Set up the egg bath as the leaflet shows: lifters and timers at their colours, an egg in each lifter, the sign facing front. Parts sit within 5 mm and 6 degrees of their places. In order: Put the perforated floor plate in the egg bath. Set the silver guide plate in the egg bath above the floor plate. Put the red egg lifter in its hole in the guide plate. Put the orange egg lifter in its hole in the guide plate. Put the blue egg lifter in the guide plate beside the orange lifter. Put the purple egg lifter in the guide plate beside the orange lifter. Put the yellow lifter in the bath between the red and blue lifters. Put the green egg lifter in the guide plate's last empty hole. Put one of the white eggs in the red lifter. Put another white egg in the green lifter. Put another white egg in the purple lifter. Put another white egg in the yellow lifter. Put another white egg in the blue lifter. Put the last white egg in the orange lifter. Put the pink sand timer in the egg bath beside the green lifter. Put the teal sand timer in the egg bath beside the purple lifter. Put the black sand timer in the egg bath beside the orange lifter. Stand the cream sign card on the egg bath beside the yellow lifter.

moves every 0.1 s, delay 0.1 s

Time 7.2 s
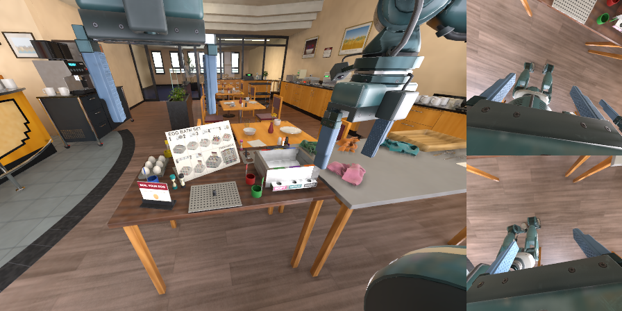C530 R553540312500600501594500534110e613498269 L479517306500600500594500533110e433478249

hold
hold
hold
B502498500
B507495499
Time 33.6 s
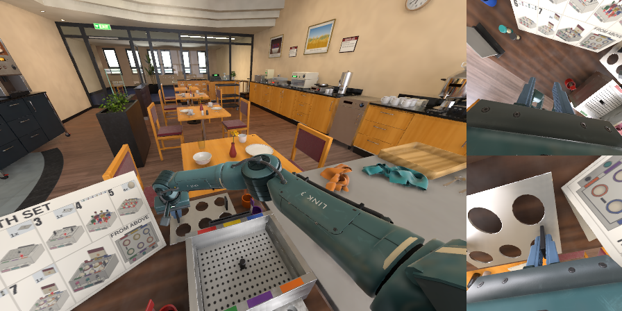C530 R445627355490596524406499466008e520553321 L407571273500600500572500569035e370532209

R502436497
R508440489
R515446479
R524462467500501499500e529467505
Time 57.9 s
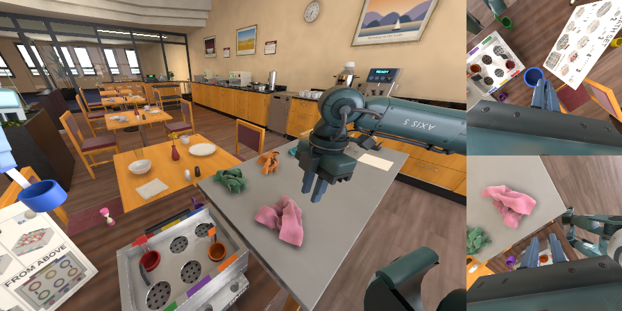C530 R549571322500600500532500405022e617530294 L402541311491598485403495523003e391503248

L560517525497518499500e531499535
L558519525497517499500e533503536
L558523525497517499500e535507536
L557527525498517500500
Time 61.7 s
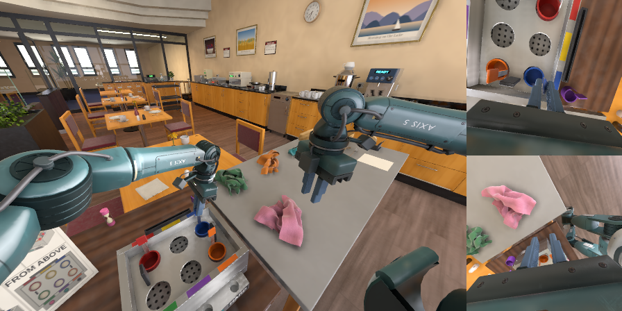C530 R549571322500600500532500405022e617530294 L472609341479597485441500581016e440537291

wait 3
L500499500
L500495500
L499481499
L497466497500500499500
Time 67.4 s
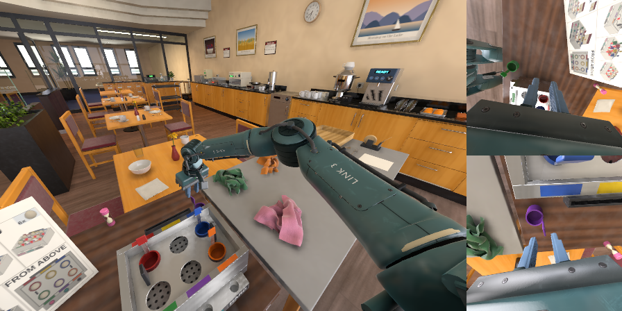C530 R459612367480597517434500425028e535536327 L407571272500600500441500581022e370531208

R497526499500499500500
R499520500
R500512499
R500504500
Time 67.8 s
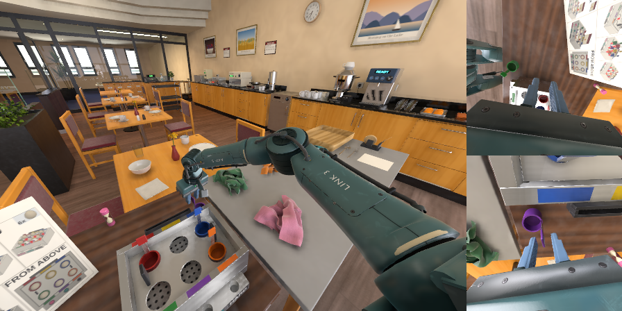C530 R458621367480597517435500424028e533542327 L407571272500600500441500581022e370531208

hold
R500500500500500500472
hold
hold
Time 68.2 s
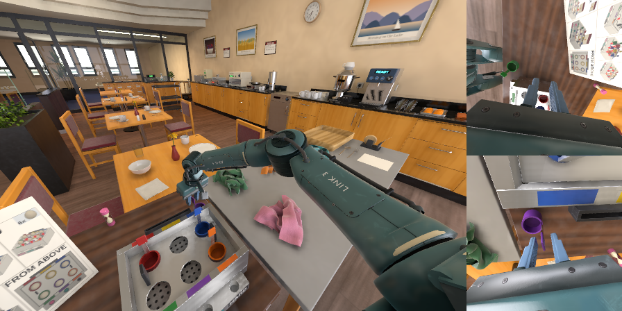C530 R458622367480596517435500424024e532543327 L407571272500600500441500581022e370531208

hold
hold
hold
hold
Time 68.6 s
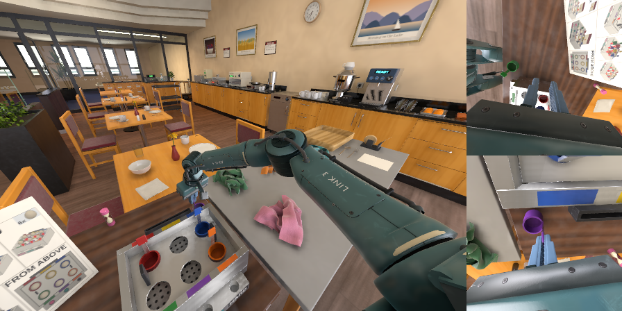C530 R458622367480596517435500424003e532543327 L407571272500600500441500581022e370531208

hold
R500484500
R500467500
R500453501
R499446500
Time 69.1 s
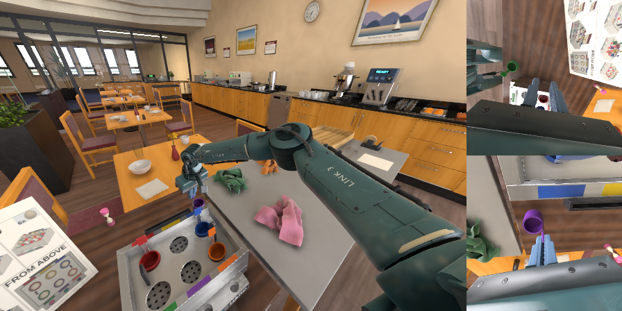C530 R458613367480596517435500424003e534539327 L407571272500600500441500581022e370531208

R499441500
R499441499
R500445499499500500500e501473493
R500451500
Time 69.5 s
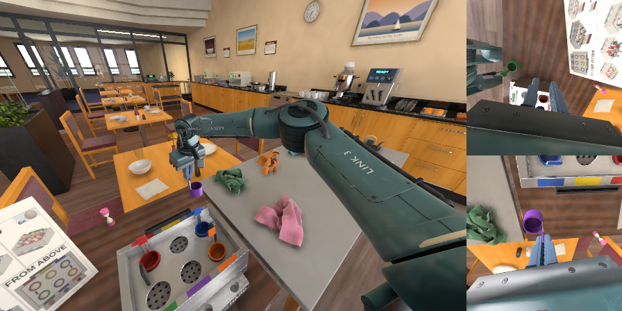C530 R458588367480596517435500424003e536527325 L407571272500600500441500581022e370531208

R500471500
hold
R500500501
hold
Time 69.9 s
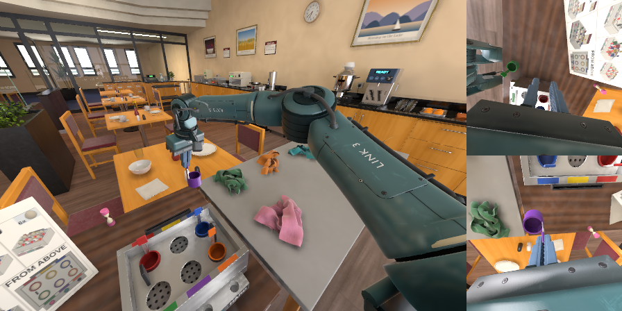C530 R458578367480597517435500424003e536521323 L407571272500600500441500581022e370531208

hold
B500502500
B499505500
B497508500
B496511500
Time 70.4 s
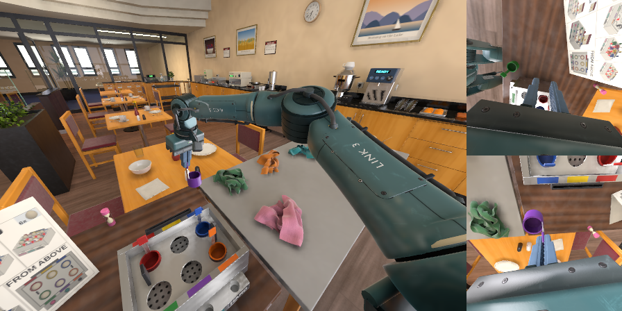C530 R458578367480597517435500424003e536521323 L407571272500600500441500581022e370531208

B495515500
B494518500
B493521500
B492524500
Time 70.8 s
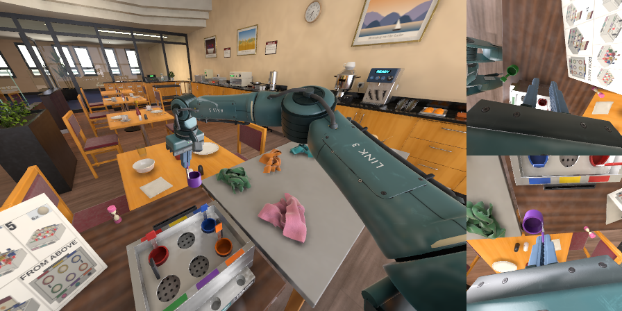C530 R458578367480597517435500424003e536521323 L407571272500600499441500581022e370531208

B491527501
B490529501
B490531500
B489533500
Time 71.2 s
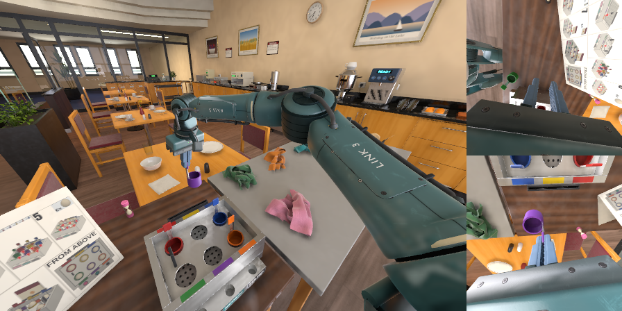C530 R458578367480597517435500424003e536521323 L407571272500600500441500581022e370531208

B488535500
B488536500
B488537500
B487538500
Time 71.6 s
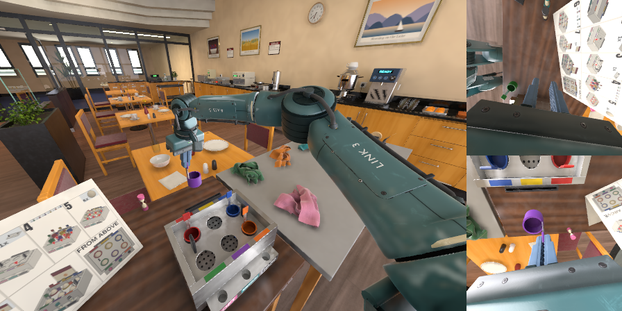C530 R458578367480597517435500424003e536521323 L407571272500600500441500581022e370531208

B487539500
B487540500
B487539501
B487539501
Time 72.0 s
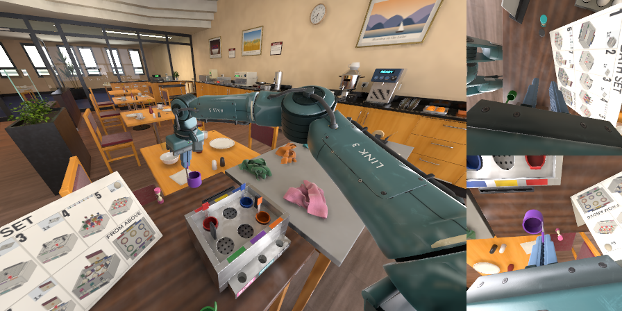C529 R458578367480597517435500424003e536521323 L407571272500600500441500581022e370531208

B487538500
B487538500
B488537500
B488535500
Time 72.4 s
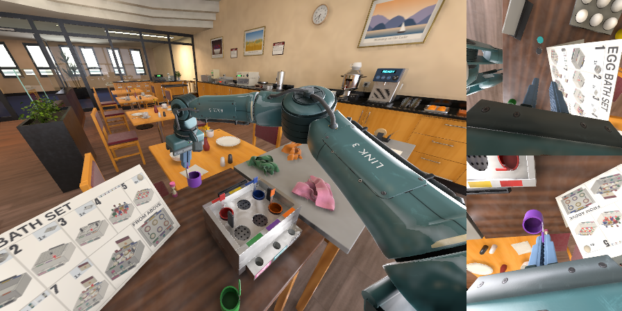C530 R458578367480597517435500424003e536521323 L407571272500600500441500581022e370531208

B489533500
B490532500
L500500500 B490530500
B491527500
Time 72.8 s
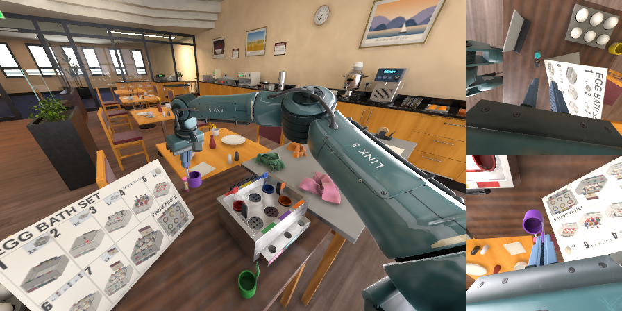C530 R458578367480597517435500424003e536521323 L407571272500600500441500581022e370531208

B492524500
B493521500
B494518500
R500500500 B495515501
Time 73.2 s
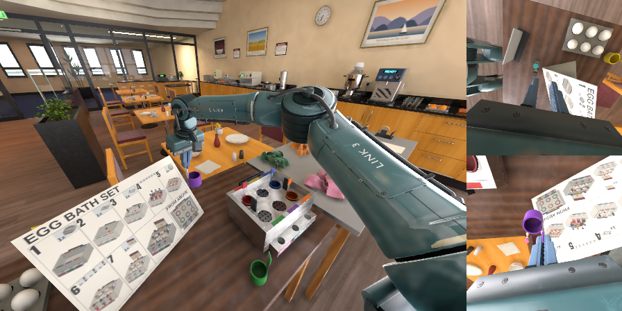C530 R458578367480597517435500424003e536521323 L407571272500600500441500581022e370531208

B496513500
B497509500
B498505500
hold
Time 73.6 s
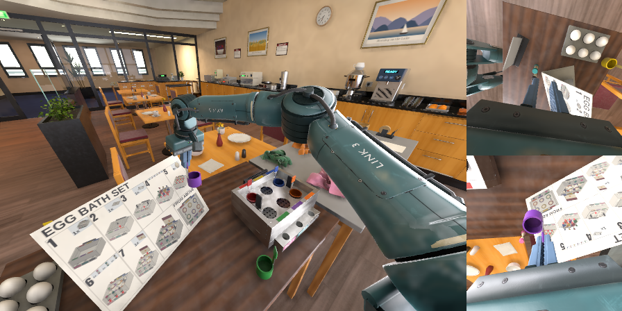C529 R458578367480597517435500424003e536521323 L407572272500600500441500581022e370531208

hold
hold
hold
hold
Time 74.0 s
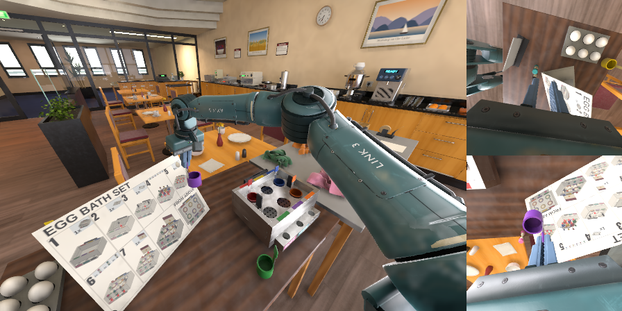C530 R458578367480597517435500424003e536521323 L407571272500600500441500581022e370531208

R518497501500510500500 L487503513498509503526
R538495503500521500500 L472507526497519505500
R553493505500529500500 L462511537496527508500
R561493505500533499500 L456513543497531510500
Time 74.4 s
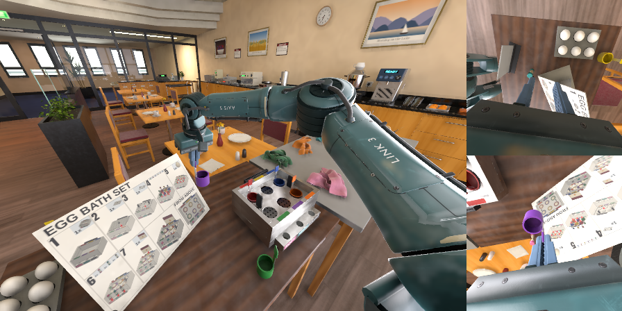C530 R469577368484596521421500439003e543518324 L399574279495600497457501590041e370530212

R564493504500535499500 L454515545498533510500e503493527
R566495504500537499500 L453516547499533511500
R566498503500537499500 L453516548501533511500
R567500503499536499500 L453518548502533511500
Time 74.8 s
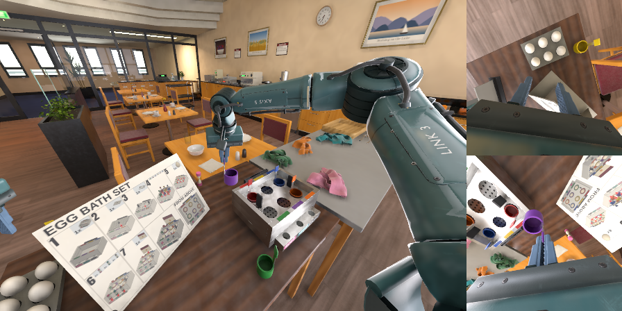C530 R496574370496596526401500488003e561510321 L379580299479598500503501600048e371528224

R566502503499536499500e540505493 L454520547503532511500
R566504503500536499500e541514494 L455521547505532511500
R565510502500536499500e539520495 L457523547506532510500
R564515502500535499500e536520493 L458526546506531509500
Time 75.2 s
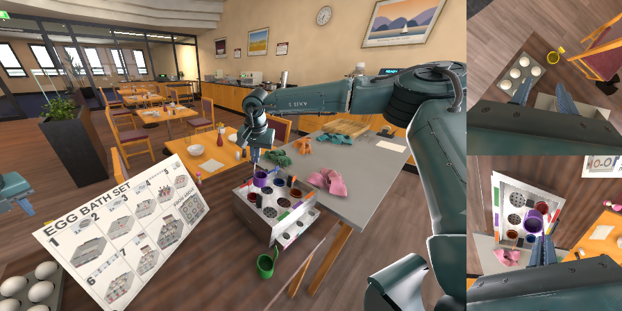C530 R524576371510597524408499540003e579511317 L360589319469594517548500587048e372530234

R560523502499533499500e532524494 L461531545507530508500
R552531501499529499500e526525496 L466536541507527506500
R536536501500520499500 L473540531506520505500
R519534500500511499500 L482539520505513504500
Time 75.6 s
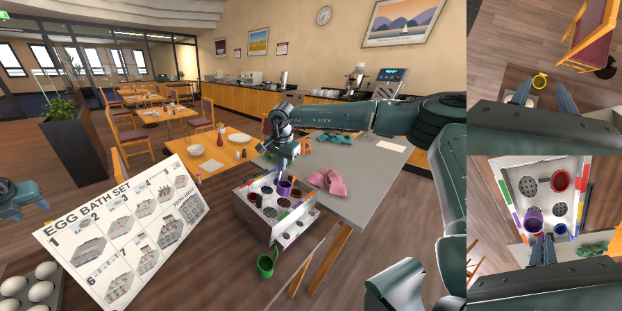C530 R548587372519597517436500577003e593522315 L344603337472589537579500561048e374539243

R507521500 L491525509503507502500
L497508503
hold
hold
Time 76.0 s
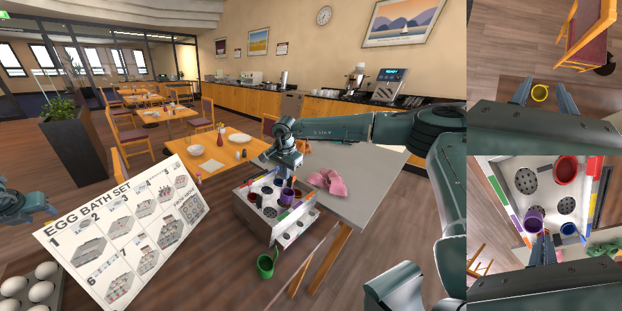C530 R551595372521597515440500580003e595526315 L341612340473587542585500553048e376545247

hold
hold
L500500500
L501500501
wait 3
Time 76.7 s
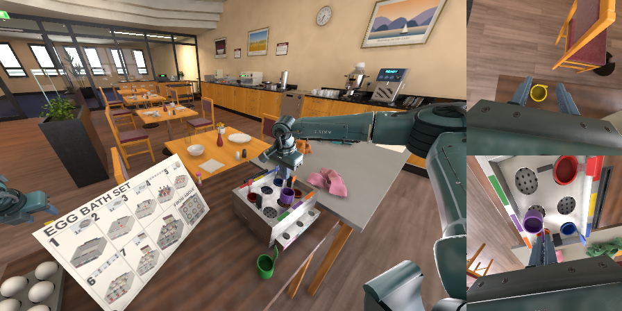C530 R551594372521597515440500580003e595526315 L342612340473587542584500554048e376545247

R497508502501499500500
R495515504
R497513503e499510503
R499507501e502510501
